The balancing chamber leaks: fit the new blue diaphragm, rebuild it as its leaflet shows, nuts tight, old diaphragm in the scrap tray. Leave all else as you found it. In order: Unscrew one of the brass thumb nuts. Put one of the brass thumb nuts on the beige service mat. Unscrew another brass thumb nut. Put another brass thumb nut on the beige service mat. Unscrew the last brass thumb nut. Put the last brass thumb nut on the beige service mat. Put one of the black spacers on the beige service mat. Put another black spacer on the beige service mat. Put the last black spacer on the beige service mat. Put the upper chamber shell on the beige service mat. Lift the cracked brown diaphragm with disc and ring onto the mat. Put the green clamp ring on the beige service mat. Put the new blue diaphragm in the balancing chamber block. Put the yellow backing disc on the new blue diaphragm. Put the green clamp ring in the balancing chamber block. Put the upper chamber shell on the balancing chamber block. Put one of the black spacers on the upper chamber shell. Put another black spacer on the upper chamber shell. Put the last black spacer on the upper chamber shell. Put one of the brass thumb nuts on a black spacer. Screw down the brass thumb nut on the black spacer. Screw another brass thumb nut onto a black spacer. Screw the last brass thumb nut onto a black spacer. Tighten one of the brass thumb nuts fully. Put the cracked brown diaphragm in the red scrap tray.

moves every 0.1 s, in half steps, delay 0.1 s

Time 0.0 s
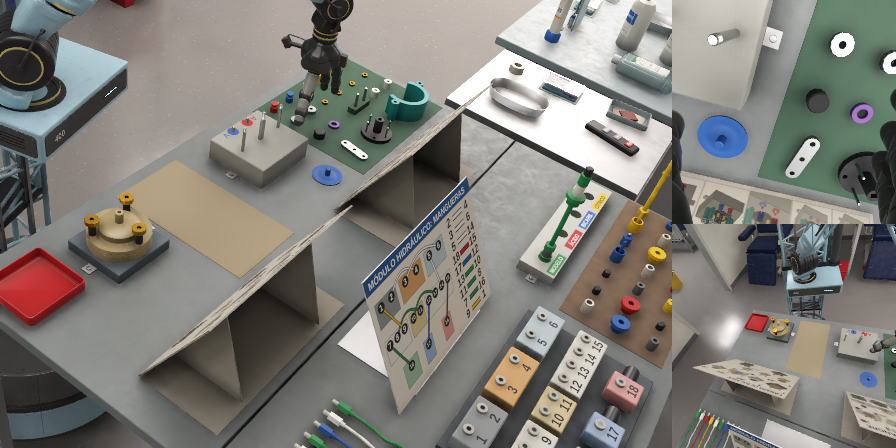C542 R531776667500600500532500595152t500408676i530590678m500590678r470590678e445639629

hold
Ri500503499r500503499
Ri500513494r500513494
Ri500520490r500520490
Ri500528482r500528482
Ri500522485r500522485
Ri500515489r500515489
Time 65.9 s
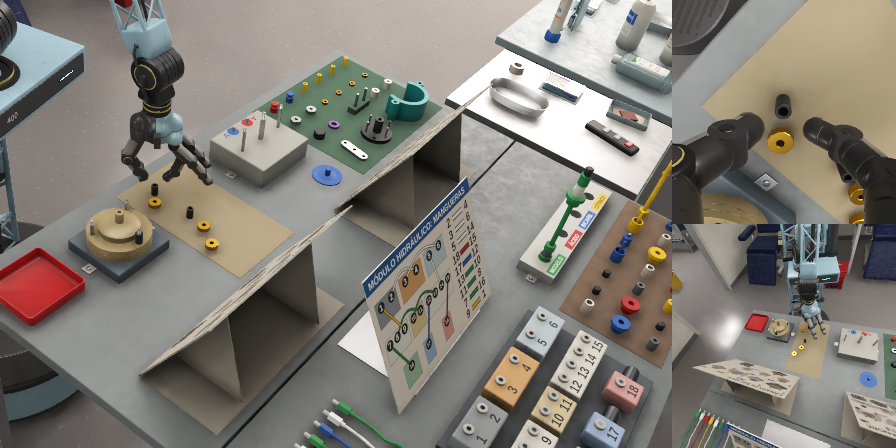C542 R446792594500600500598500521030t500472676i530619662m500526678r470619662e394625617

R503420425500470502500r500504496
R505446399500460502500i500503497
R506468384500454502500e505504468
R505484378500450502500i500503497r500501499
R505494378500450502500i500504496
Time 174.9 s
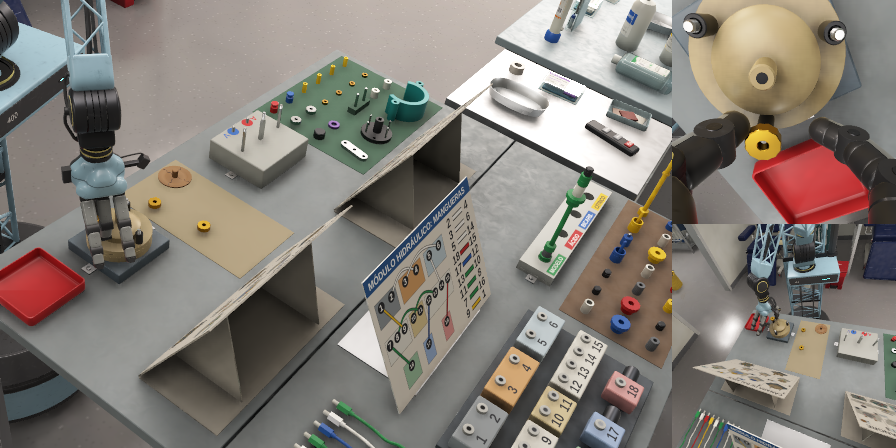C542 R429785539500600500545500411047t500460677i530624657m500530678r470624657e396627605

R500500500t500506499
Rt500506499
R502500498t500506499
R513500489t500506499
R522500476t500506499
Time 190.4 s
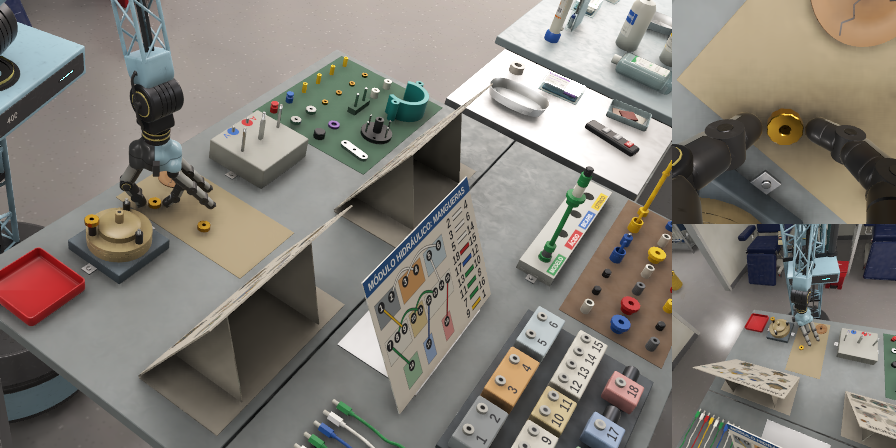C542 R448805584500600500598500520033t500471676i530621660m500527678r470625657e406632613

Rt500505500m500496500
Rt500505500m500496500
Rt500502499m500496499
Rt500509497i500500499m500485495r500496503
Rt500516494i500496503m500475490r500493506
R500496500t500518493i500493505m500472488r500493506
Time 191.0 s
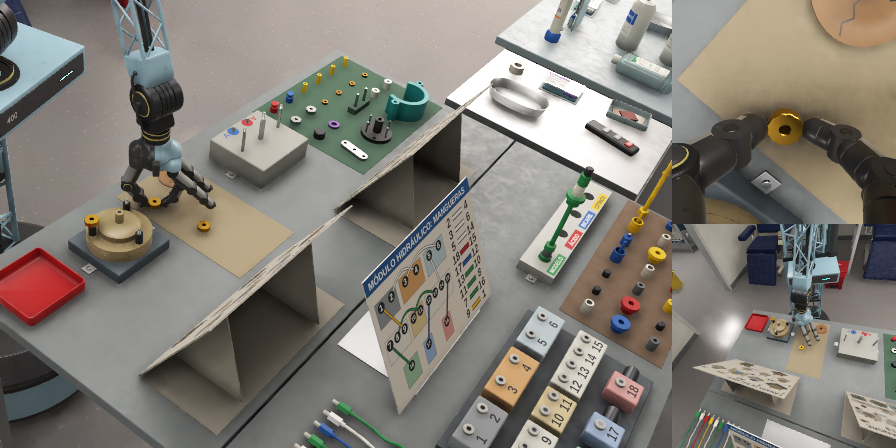C542 R448805584500600500598500520026t500475676i530621660m500524678r470624658e406632613

R500476500t500519493i500494505m500472488r500492506e484488517
R500450500i500496503r500492506
R500418502i500498501r500492506
R497398495r500492505
R488398473500508500500i500498501r500492505
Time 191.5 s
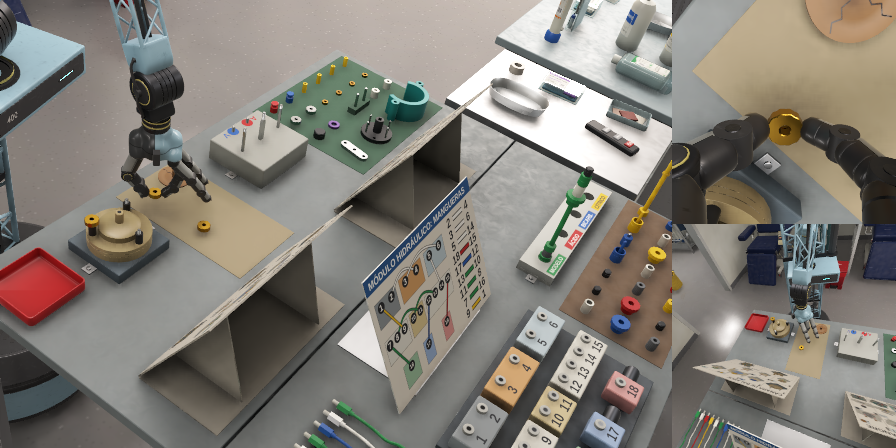C542 R448795584500600500598500520023t500476675i530610669m500523677r470612667e398626617

R475414447500518502500i500495503r500493504
R463438420502528502500i500494503r500493504
R457460408502532502500
R463476422500526502500i500496502r500495503
R476484445500518502500i500495502r500496502
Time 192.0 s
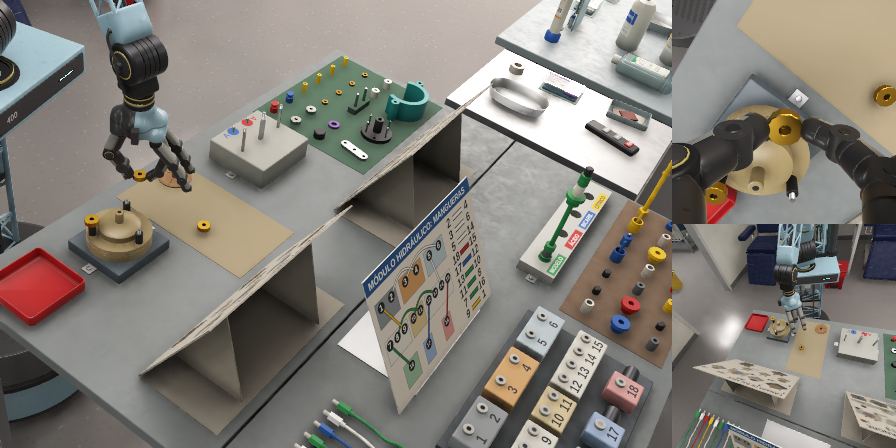C542 R440775569500600501600500503023t500477675i530603673m500523677r470601674e379619616

R488492473
R496498489498504500500i500495502r500499500
Ri500496502r500499500
R500500502
R500502500r500497501
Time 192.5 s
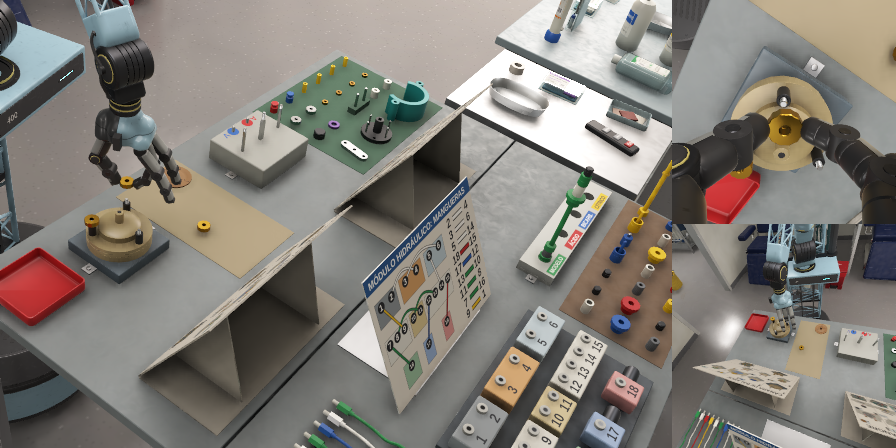C542 R437773561500600500600500494023t500477675i530596675m500523677r470597675e378619614

R500514500
R500528500
R500534498
R498532498
R498524500
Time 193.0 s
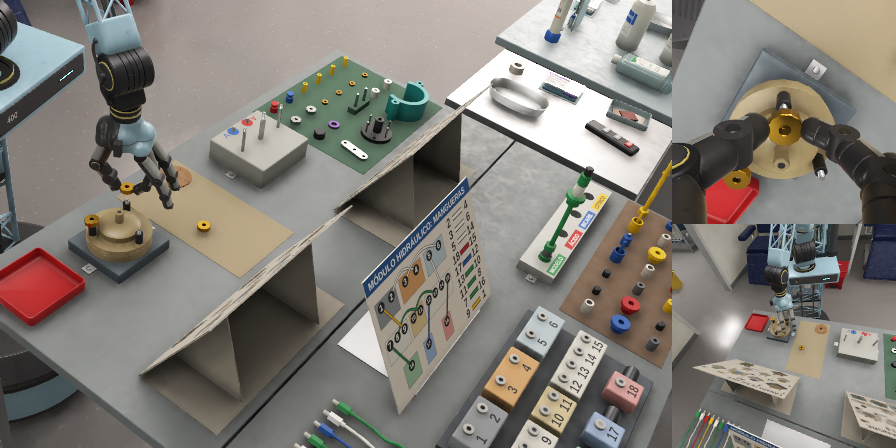C542 R437778561500600500600500494023t500477675i530595676m500523677r470595676e382620613

R500518500
R500514500
R500512500
R498506500
R500502498
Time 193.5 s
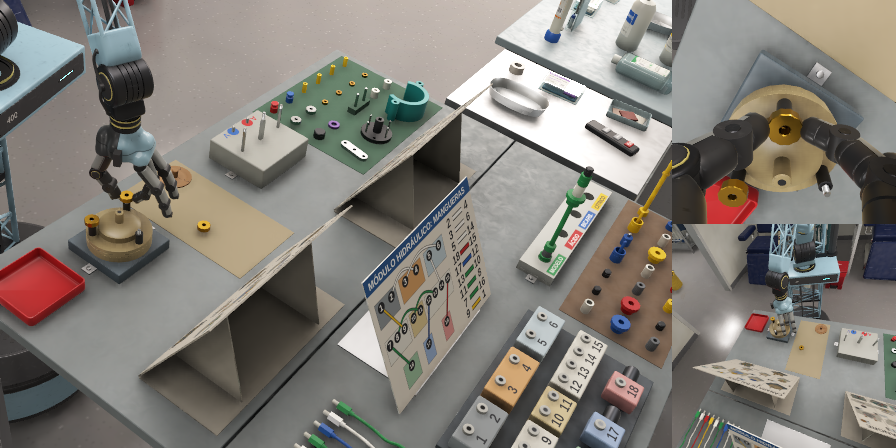C542 R437783561500600500600500494023t500476675i530595676m500523677r470595676e387622612

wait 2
R500504498t500514495m500478492
Rt500505499m500492498
Rt500499500m500500501
Rm500501500
R500504500t500499500
R505504507m500501499
R520504519t500497500m500502500e515506514
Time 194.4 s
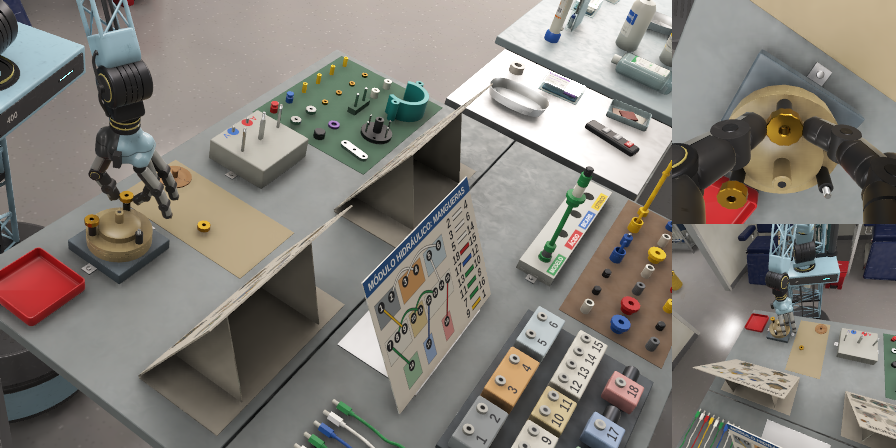C542 R437784561500600500600500494027t500474676i530595676m500525678r470595676e387622611

R538504529t500493500i500510495m500506500r500510495
R547502529t500495499i500517491m500505500r500517491
R545500518t500499498i500517490m500504500r500520488
R541500499500498500500i500516489r500516489
R537500484t500504499i500514489r500514490
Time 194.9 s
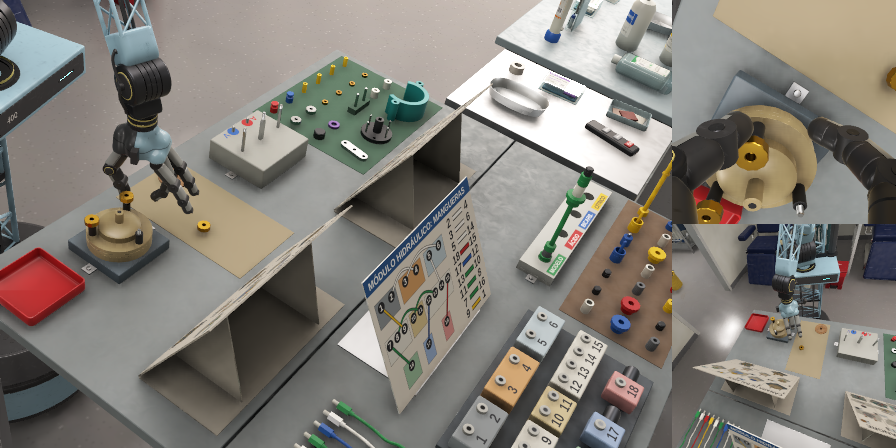C542 R445785567500600500600500494044t500463676i530609669m500530678r470609669e392624615

R530500468t500505499i500511491r500510492
R517498455t500505499i500507494
R499498449t500502500i500504497
R484502455t500497502r500503497
R470502469t500494502r500503497
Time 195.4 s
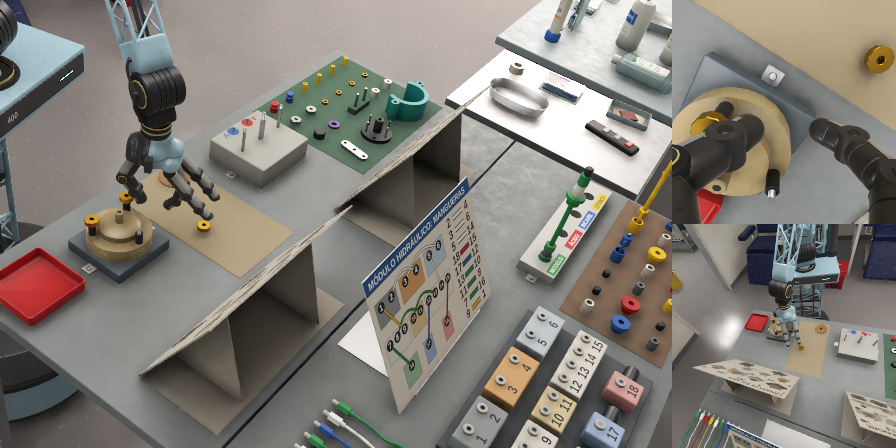C542 R451784560499600500600501494034t500473673i530624657m500530678r470620661e397627612

R461502481t500492503r500503497
R459502499t500490503
R459502517t500488503r500503497
R468502534t500489503r500503497
R481502547t500490502r500503497
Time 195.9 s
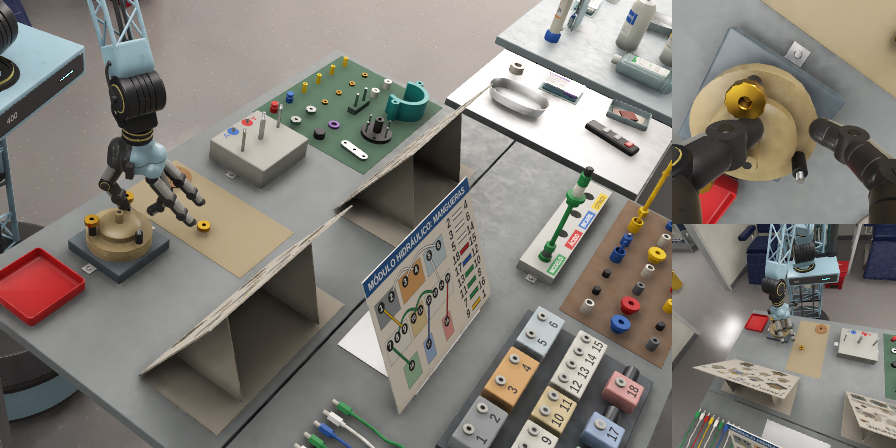C542 R443784555500600500600500495037t500470675i530625657m500530678r470618663e393625609

R501502549r500504497
R515500542t500501500
R526500529t500504500
R533500518t500505499r500505496
R537500500t500506499r500505496
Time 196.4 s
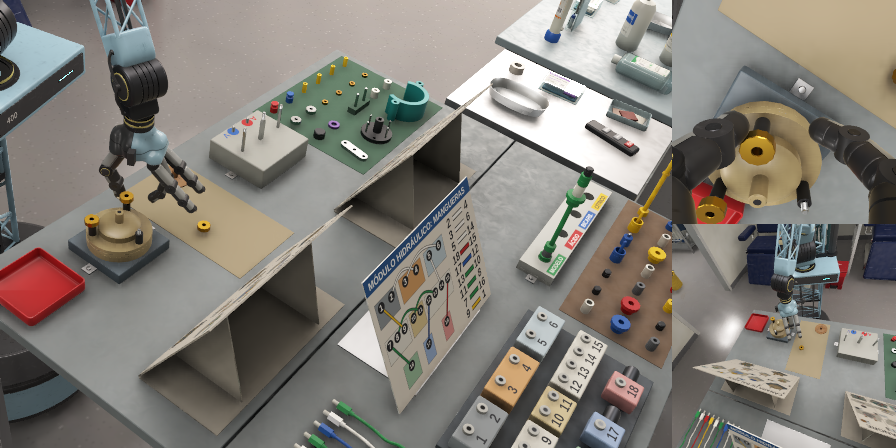C542 R443785566500600500600500495047t500460677i530625657m500530678r470620662e391624614

R536500486t500508499r500504496
R529500470t500508499
R517500455t500509498r500503497e522512486
R498500446r500503497e514508483
R482502453
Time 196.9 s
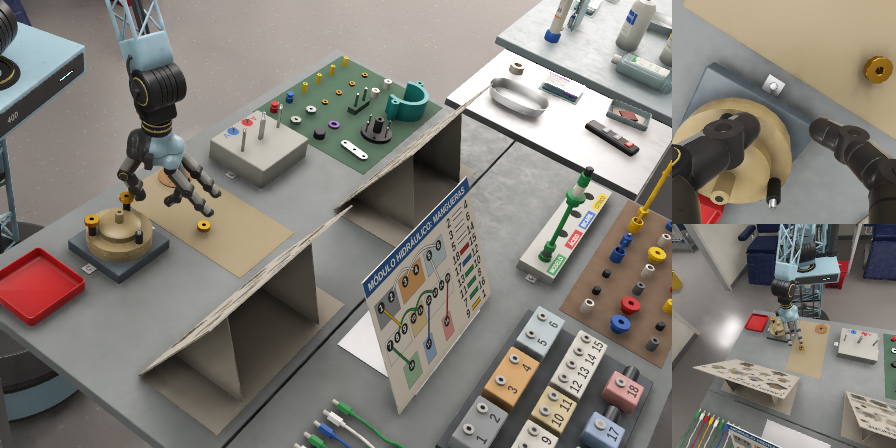C542 R451785563500600500600500493036t500471675i530625657m500530678r470621660e397626613

R470502469t500496501
R463502481t500494502
R459502499t500492502r500503497
R460502515t500489503
R466502533t500487503
